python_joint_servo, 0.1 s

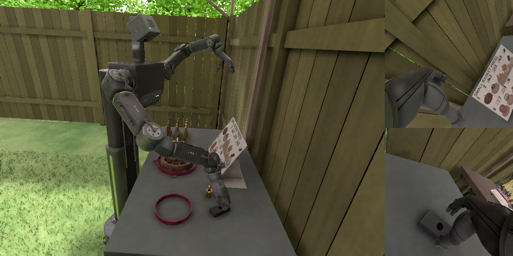R joints 52 21 -80 57 21 -63 93, 617 -201 53, 0 0 -100, 80 -60 0, 56, tips 12 4 105, 20 73 105, 5 74 105, -9 34 56, -18 33 50. L joints 14 111 12 114 103 -71 29, 429 374 560, 0 0 -100, -100 0 0, 81, tips 13 10 103, 18 -89 104, 3 -90 105, -11 -90 102, -24 -88 86. Torso joints 854. Base. Camera 734 -913 715, -33 86 -39, 92 38 5
right.servo_j([0.906, 0.373, -1.394, 0.990, 0.371, -1.101, 1.618])
right.gripper.move(0.056)
right.move_thumb(0.012, 0.004, 0.105)
right.move_index(0.020, 0.073, 0.105)
right.move_middle(0.005, 0.074, 0.105)
right.move_ring(-0.009, 0.034, 0.056)
right.move_little(-0.018, 0.033, 0.050)
left.servo_j([0.239, 1.945, 0.209, 1.995, 1.806, -1.234, 0.500])
left.gripper.move(0.081)
left.move_thumb(0.013, 0.010, 0.103)
left.move_index(0.018, -0.089, 0.104)
left.move_middle(0.003, -0.090, 0.105)
left.move_ring(-0.011, -0.090, 0.102)
left.move_little(-0.024, -0.088, 0.086)
torso.move(0.854)
base.move(0.000, 0.000, 0.000)

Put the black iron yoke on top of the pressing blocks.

right.servo_j([0.882, 0.329, -1.397, 0.889, 0.351, -1.033, 1.622])
right.gripper.move(0.050)
right.move_thumb(0.012, 0.008, 0.105)
right.move_index(0.020, 0.070, 0.105)
right.move_middle(0.005, 0.069, 0.105)
right.move_ring(-0.009, 0.034, 0.055)
